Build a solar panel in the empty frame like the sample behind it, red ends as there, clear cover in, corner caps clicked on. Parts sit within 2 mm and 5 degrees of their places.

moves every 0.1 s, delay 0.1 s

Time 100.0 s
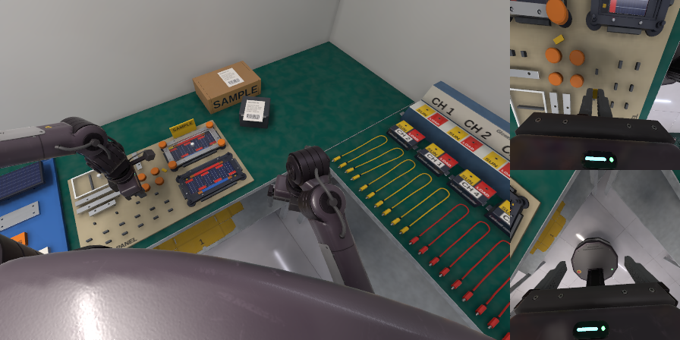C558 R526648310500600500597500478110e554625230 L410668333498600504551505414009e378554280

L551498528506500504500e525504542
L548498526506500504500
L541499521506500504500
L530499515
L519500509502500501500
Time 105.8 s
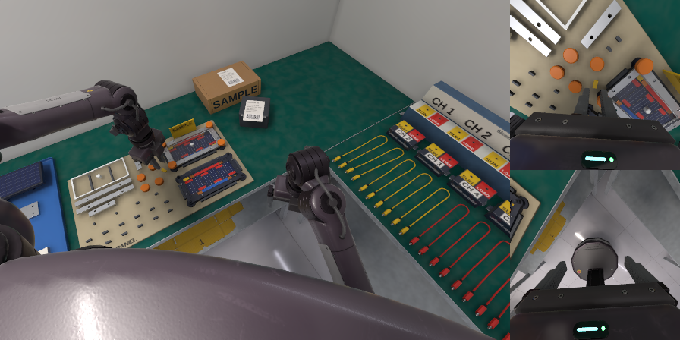C558 R526648309500600500597500478110e554624229 L417667359500600500534500594021e391562299

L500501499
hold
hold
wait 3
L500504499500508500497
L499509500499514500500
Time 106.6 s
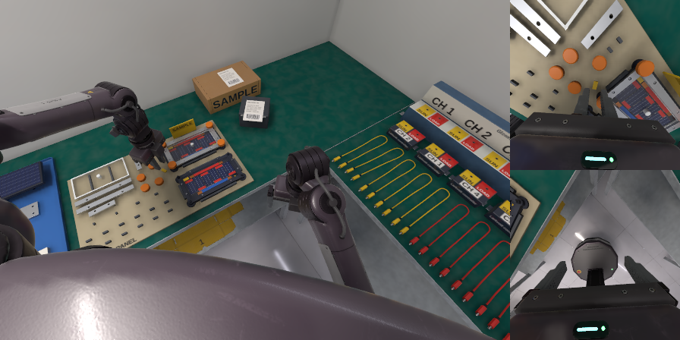C558 R526648309500600500597500478110e554624229 L417668359500600500533500594021e391563299

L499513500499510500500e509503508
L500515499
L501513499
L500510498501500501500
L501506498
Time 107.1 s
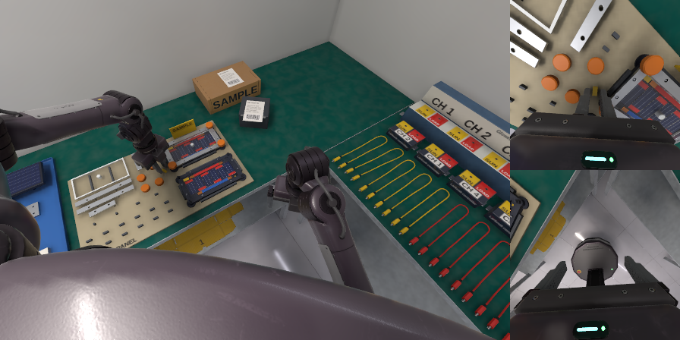C558 R526648309500600500597500478110e554624229 L416676360500600499546501589018e394565302

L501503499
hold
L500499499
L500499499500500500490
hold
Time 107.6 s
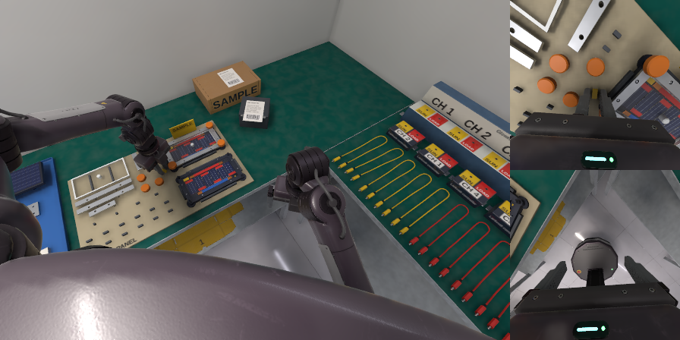C558 R526648309500600500597500478110e554624229 L416678360500600500546500589018e395566302

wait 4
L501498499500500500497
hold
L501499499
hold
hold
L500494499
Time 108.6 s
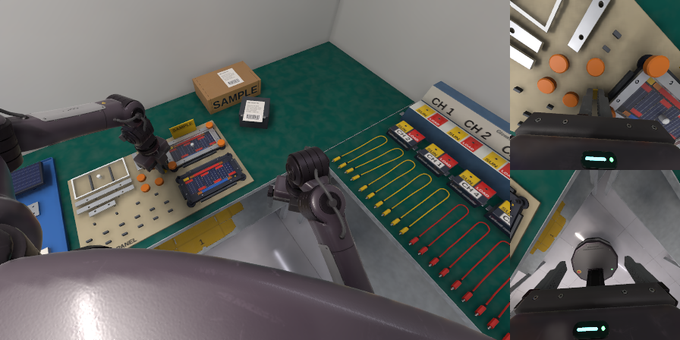C558 R526648309500600500597500478110e554624229 L416678360500600499546501589009e395567302

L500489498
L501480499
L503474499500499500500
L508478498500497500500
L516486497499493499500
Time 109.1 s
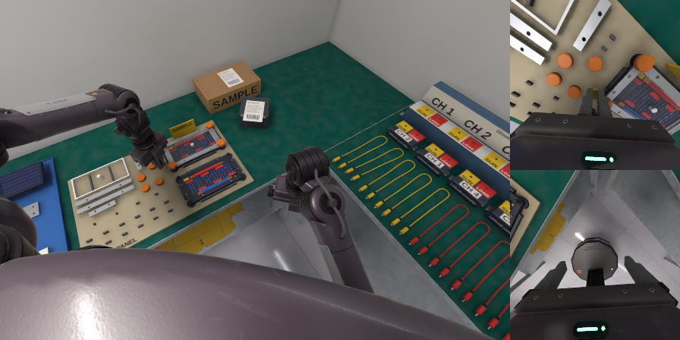C558 R526648309500600500597500478110e554624229 L417669360500600500545500589009e393563300

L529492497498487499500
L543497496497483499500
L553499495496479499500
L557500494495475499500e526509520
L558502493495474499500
